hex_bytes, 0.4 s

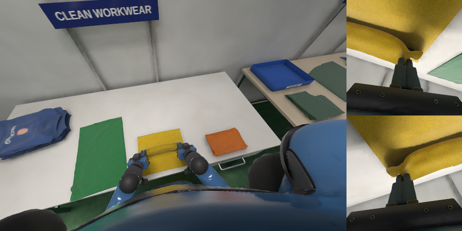R 37 697 271, -32 67 66, -94 -17 -29, 4. L -170 697 224, 1 67 74, -97 17 -14, 5. Base. Head -12 55. Camera 1597, 0 82 57, 100 0 0

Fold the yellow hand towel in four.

A727DD7B97E177D806FFFA6B8297C0812768805EE1800800800800800
